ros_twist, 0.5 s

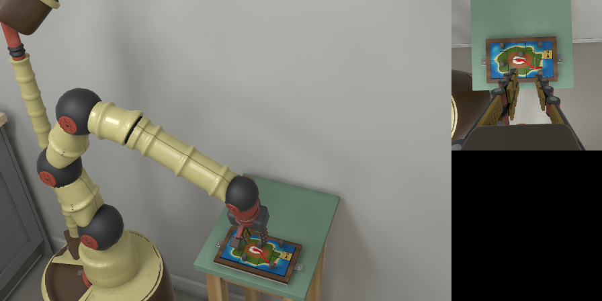R 396 -242 165, 26 25 -93, 67 -74 -1, 30. Camera -56 -1113 1313, 30 70 -65, 90 -44 -5

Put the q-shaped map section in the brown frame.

finished: true
